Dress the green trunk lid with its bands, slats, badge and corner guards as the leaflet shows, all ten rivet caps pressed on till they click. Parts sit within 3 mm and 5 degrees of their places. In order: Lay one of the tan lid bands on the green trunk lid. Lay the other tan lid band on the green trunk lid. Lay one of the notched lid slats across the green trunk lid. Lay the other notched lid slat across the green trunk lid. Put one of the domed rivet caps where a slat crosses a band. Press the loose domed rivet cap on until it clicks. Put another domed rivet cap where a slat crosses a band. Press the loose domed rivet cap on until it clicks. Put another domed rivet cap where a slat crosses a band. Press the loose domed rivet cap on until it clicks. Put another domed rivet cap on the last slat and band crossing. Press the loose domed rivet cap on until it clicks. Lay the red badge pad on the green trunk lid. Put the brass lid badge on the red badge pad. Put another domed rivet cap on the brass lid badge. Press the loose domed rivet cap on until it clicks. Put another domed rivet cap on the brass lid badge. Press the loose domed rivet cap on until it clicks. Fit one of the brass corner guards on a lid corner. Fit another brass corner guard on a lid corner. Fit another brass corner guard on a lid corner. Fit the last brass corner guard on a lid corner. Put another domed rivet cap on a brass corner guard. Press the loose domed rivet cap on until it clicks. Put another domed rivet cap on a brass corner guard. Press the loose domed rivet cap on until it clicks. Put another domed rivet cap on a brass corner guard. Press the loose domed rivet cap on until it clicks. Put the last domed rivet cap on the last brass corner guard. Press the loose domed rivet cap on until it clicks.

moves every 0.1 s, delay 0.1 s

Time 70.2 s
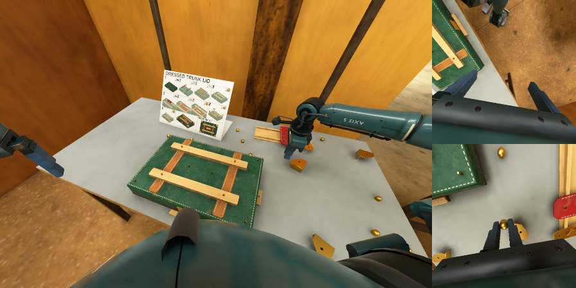C545 R572612346500600500532500595018e622542290 L411563282500600500414500450110e370525221 E490545

R438491491e475500528
R438492491500500500500
R437491491
R439492491
R446492492500500500500
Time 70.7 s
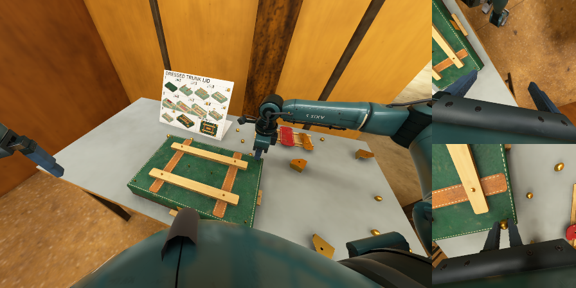C545 R540608341500600500532500595018e608542304 L411563282500600500414500450110e370525221 E490545

R455493493
R467495495
R479497497
R489499499
R495499500
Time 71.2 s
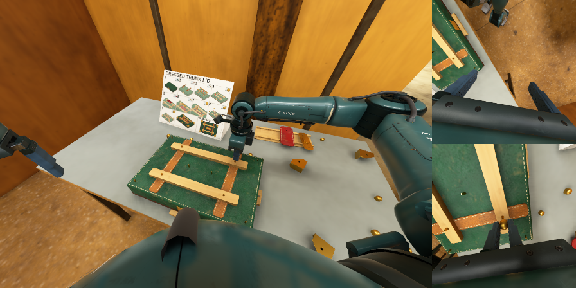C545 R522605337500600500532500595018e593543313 L411563282500600500414500450110e371525221 E490545

hold
hold
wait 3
R501503500
R501506500
R501509500
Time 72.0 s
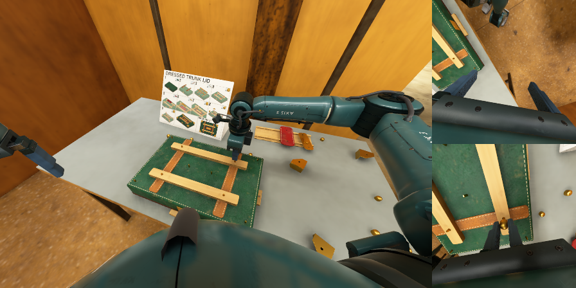C545 R521605338500600500532500595018e592543314 L411563282500600500414500450110e370525221 E490545

R500510500e500501500
R500510500
R500508500
R500507500
R500505500
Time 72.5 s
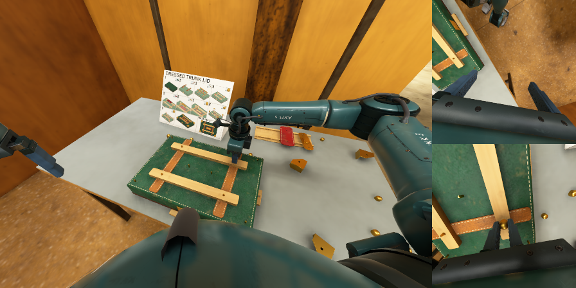C545 R521610337500600500532500595018e592544314 L411563282500600500414500450110e370525221 E490545

hold
hold
R500500500
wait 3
R500500500500500500510
R500500500500500500508
hold
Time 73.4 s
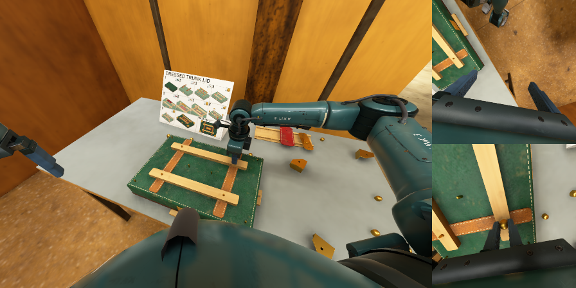C545 R521611337500600500532500595020e592544314 L411563282500600500414500450110e370525221 E490545

hold
R500499500
R501496500
R501493500
R501493500
R500495500500500499474
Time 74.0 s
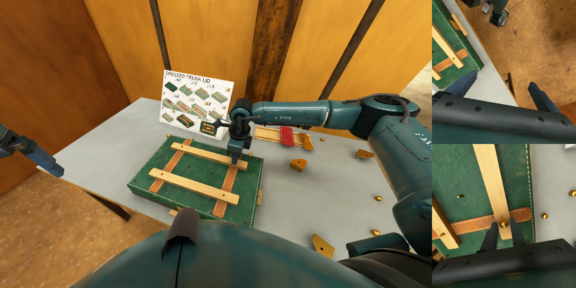C545 R521610337500600500532500595026e592544314 L411563282500600500414500450110e370525221 E490545

R500497500
hold
hold
R500503500
R500507500
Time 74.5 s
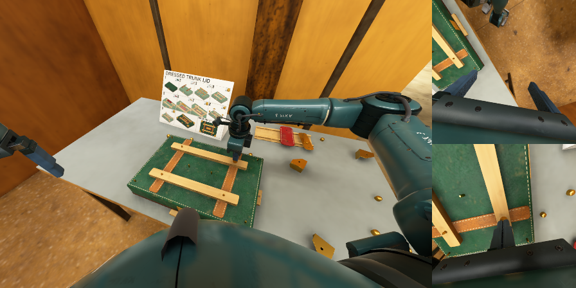C545 R522608337501600500532500595000e592543314 L411563282500600500414500450110e370525221 E490545

R500511500
R501516500
R501518500
R501518500
hold
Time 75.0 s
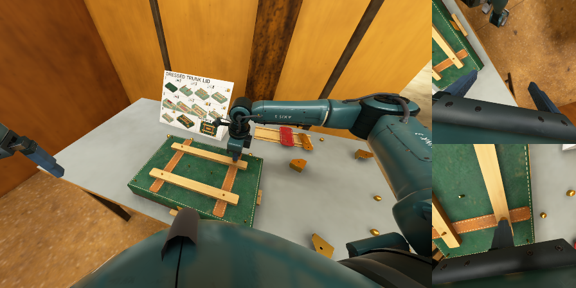C545 R521609338500600501532499595000e592544315 L411563282500600500414500450110e370525221 E490545

hold
R501511500
R503504499500500500500
R516497493
R532493484
R545495477
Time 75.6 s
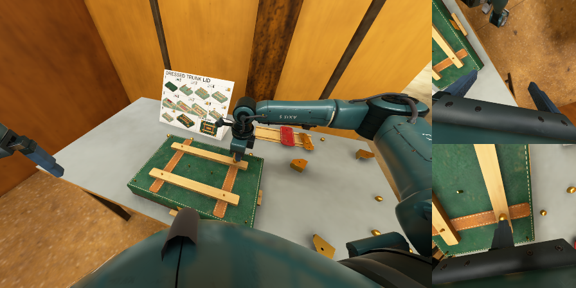C546 R524608336501600500532499595000e595543312 L411563282500600500414500450110e371525220 E490545

R552504473500500500535
R555510471
R556511470499500500500
R556510471
R556511471
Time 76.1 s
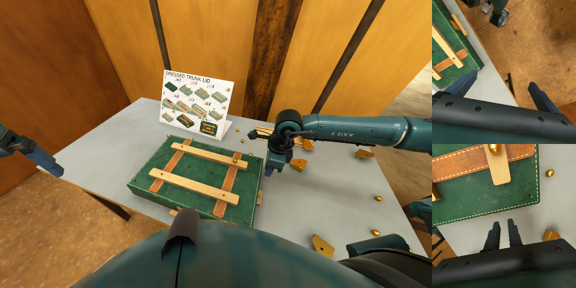C545 R553610322500600501532499595022e618542294 L411563282500600500414500450110e370525221 E490545

R555510472
R555510471499500500500
R556510471
R557511470
R555511471e510489439
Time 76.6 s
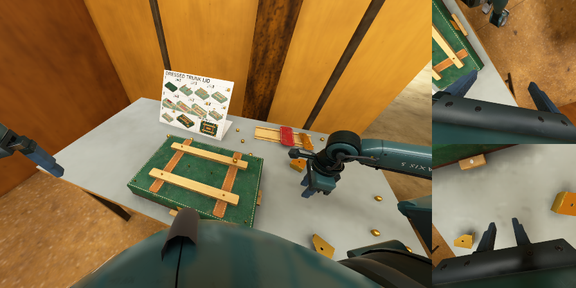C545 R579615309500600501532500595035e635539263 L411563282500600500414500450110e370525220 E490545

R555510471e504490440
R556510471
R555510471
R556511471499500500500
R554510472e492491466
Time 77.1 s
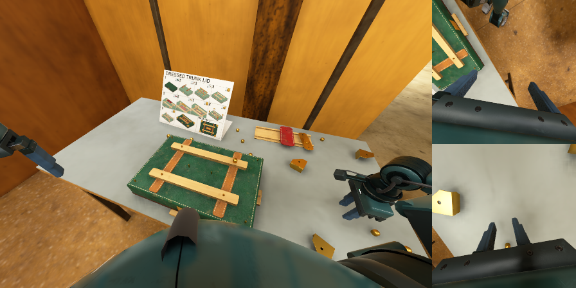C545 R611621293500600501532499595035e637533233 L411563282500600500414500450110e370525221 E490545

R549509474e492495470
R541507479500500500500e494496479
R529505485
R518503491
R509502495
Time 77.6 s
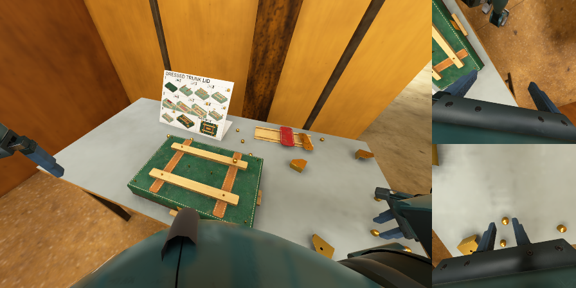C545 R632625283500600500532500595035e633529220 L411563282500600500414500450110e370525221 E490545

R504501498
hold
hold
hold
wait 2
R500504501
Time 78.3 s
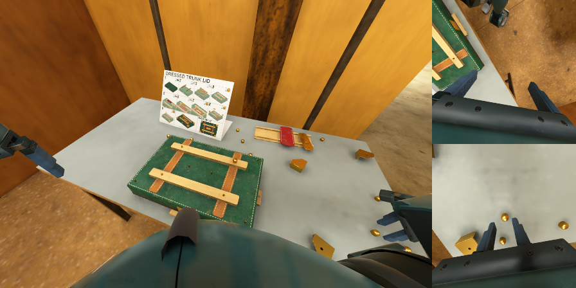C545 R634626282500600500532500595035e633529219 L411563282500600500414500450110e370525220 E490545

R500509502
R500515502
R500518501
R500515500
R500510500
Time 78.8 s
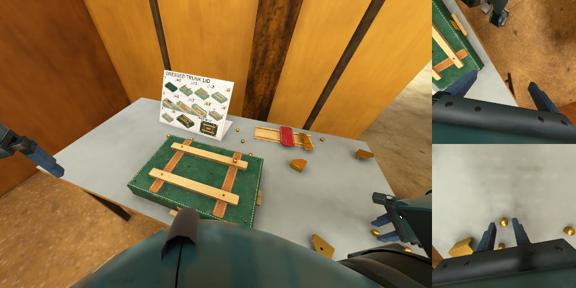C545 R634632282500600500532500595035e634530223 L411563282500600500414500450110e370525221 E490545

hold
hold
hold
R500500500501500500465
hold
hold
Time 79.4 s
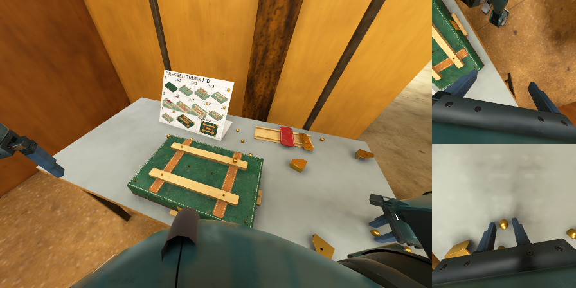C545 R634634283500600500532500595033e635531224 L411563282500600500414500450110e370525220 E490545

hold
hold
hold
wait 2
R498494502
R493487505e498501494
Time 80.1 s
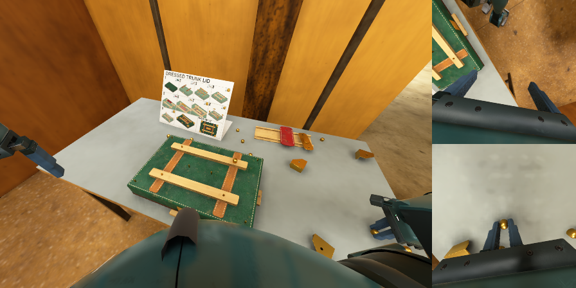C545 R634634283500600501532499595018e635531224 L411563282500600500414500450110e370525221 E490545

R478484512
R464484520
R452486526
R446488528
R444489526
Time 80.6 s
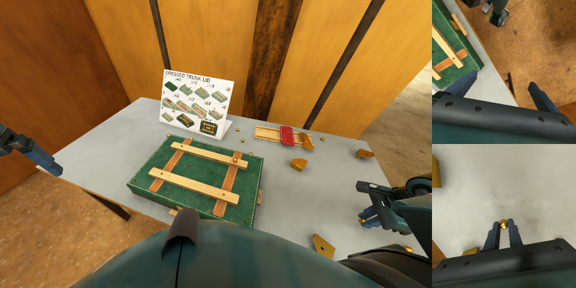C545 R620625290500600501532499595018e636530228 L411562282500600500414500450110e371525221 E490545

R442489524500500500500
R441489521
R440489520
R441489517
R439488515
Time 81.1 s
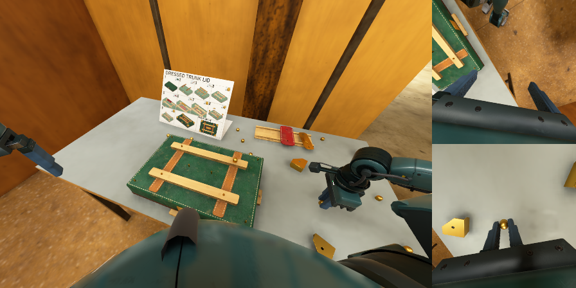C545 R590619301500600500532500595018e637536250 L411562282500600500414500450110e371525221 E490545

R438488512500500500500e483510564
R438488510e476505566
R438488507
R437489504
R436489501
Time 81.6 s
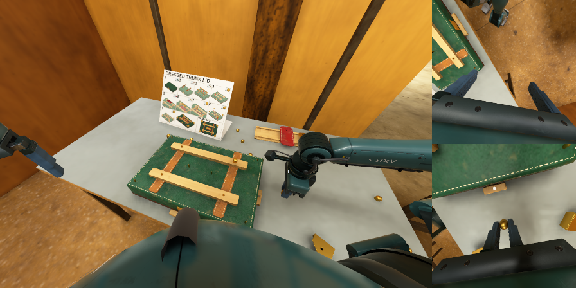C545 R558614306501600500532500595018e627541283 L411563282500600500414500450110e370525221 E490545

R437489499
R436489497e443503550
R438489495501500500500e442501543
R445490493e443498534
R454491493e453499524
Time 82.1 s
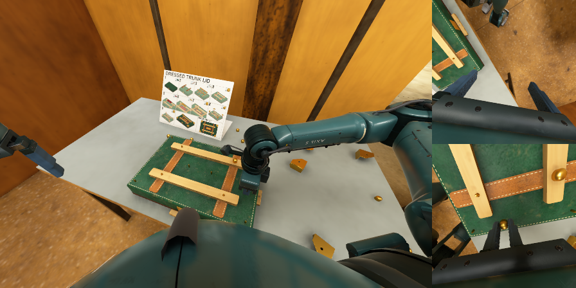C545 R525608305501600500532500595018e599544310 L411563282500600500414500450110e370525220 E490545

R467494495
R478496496
R489498498
R495499499
hold
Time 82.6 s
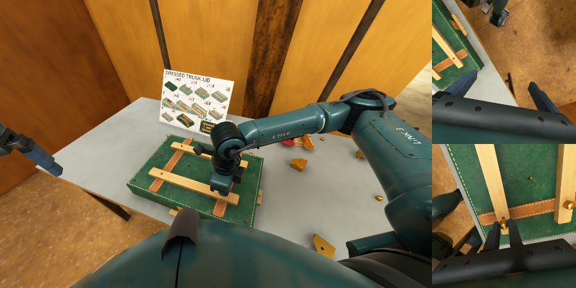C545 R510604302500600500532500595018e583543317 L411562282500600500414500450110e371525221 E490545

hold
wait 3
R500503500
R501506499
R501508499
R501509499
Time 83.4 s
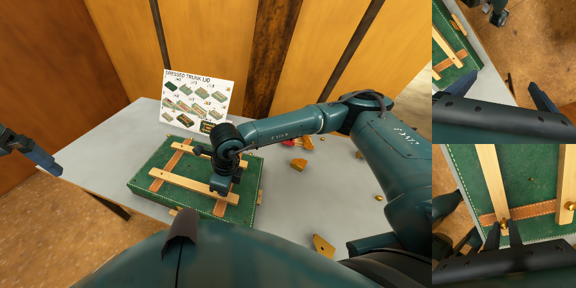C545 R509606302500600500532500595018e582543317 L411562282500600500414500450110e371525221 E490545

R500510500
R500509500
R500506500
R500504500
hold
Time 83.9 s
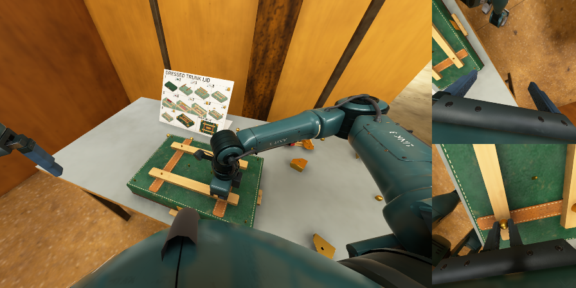C545 R509610302500600500532500595018e582546317 L411562282500600500414500450110e371525221 E490545

hold
R500501500500500500510
R500501500500500500508
hold
hold
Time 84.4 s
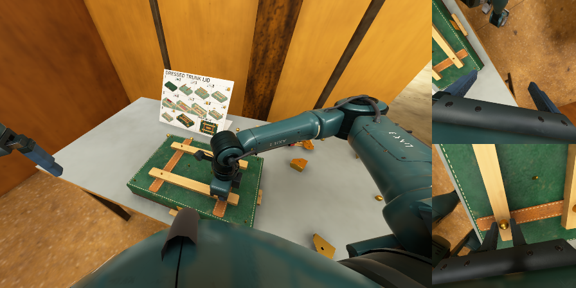C545 R509610302500600500532500595026e582546317 L411562282500600500414500450110e371525221 E490545

R500498500
R500494500
R500492500
R499493500
R499495500500500500474
R500497500
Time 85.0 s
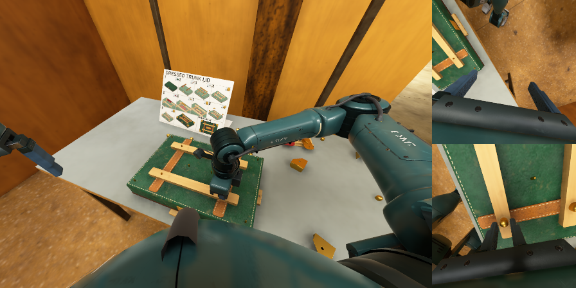C545 R509608302500600500532500595026e582545317 L411562282500600500414500450110e371525221 E490545

hold
hold
R500503501
R500506501
R500509500
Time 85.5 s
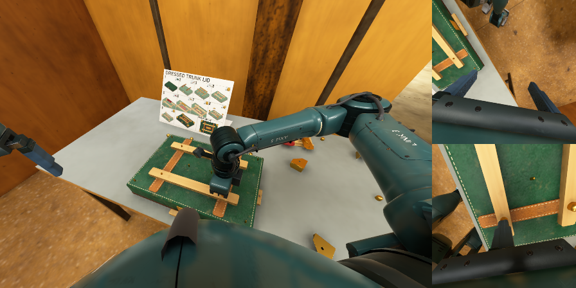C545 R509607302500600500532500595000e582545317 L411562282500600500414500450110e371525221 E490545

R500513500
R501515500
hold
hold
hold
hold
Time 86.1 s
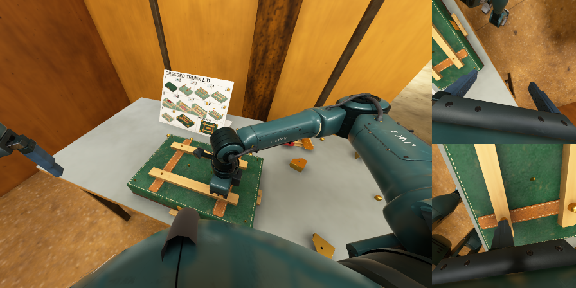C545 R509608302500600501532499595000e582545318 L411562282500600500414500450110e370525221 E490545

R501507500
R504500500500500500500
R519495501
R537491502
R551496502
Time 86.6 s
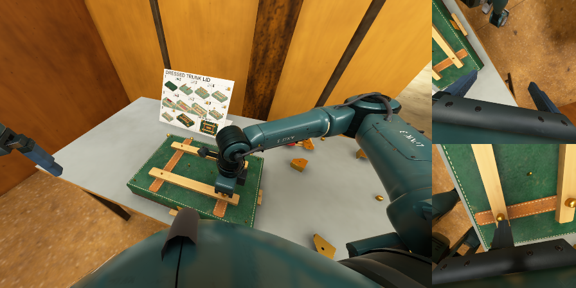C546 R515606302500600501532499595000e586544316 L411562282500600500414500450110e371525221 E490545

R558504502500500500535e560493465
R561509502499500500500
R562509503
R563509502
R562508503
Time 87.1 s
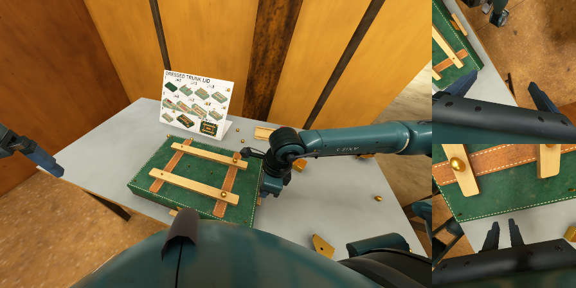C545 R545610304499600501532500595025e616542297 L411563282500600500414500450110e370525221 E490545

R562508502
R561509502
R561509502499500499500
R561509502
R562508502500500500500
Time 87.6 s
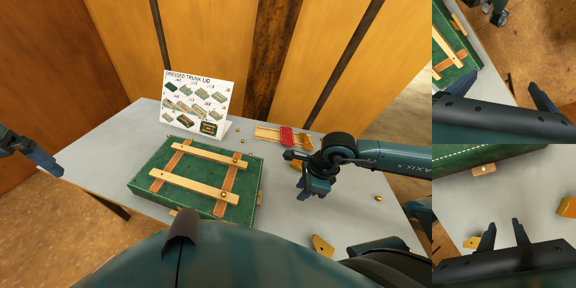C545 R573614306500600501532500595035e634539266 L411563282500600500414500450110e370525221 E490545

R563508502e506494457
R561508502500500500500e504496466
R560509503e502499474
R561509503e500498480
R561509502e500499486
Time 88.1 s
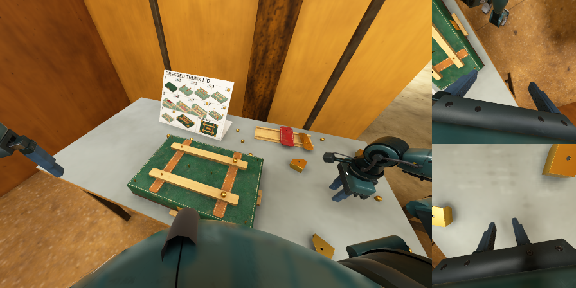C545 R605618308500600500532500595035e637536245 L411563282500600500414500450110e370525221 E490545

R562508503e500500491
R562508503500500500500
R562508503
R560508502
R553507502
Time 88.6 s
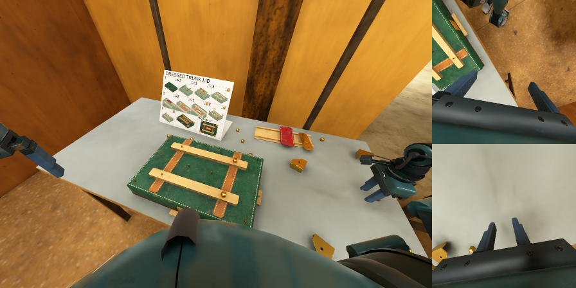C545 R641623310499600500533500595035e637536241 L411563282500600500414500450110e370525221 E490545

R545506502
R532504502
R521503501
R511501501
R505500500
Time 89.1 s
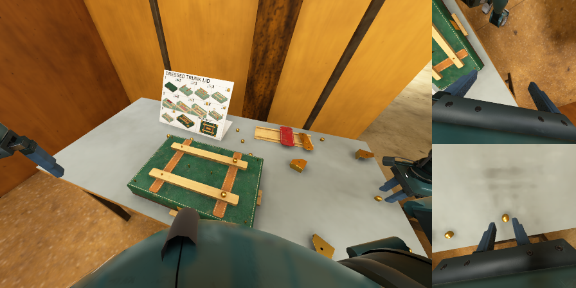C545 R659626311500600500533500595035e637537247 L411563282500600500414500450110e370525220 E490545

R501500501
hold
hold
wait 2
R499504501
R498510502
